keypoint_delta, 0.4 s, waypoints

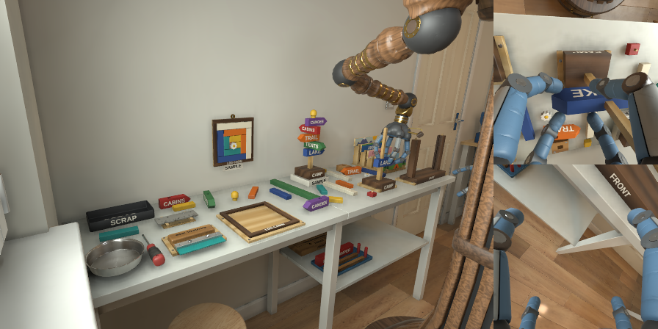R 1100 490 1341, -32 77 55, 87 1 50, 195, tips 0 -110 179, 109 0 179, 0 109 179, -109 0 179. L 700 348 1403, -23 97 -7, -18 -11 -98, 62, tips 0 42 178, 41 1 178, -1 -40 178, -41 -1 178. Base. Camera 1309, 0 26 96, 100 -1 0

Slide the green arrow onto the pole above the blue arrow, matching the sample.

R500500500500500500500500500 L501497500498499491501501510t500504500i505500500m501494500r495500500 B500500500
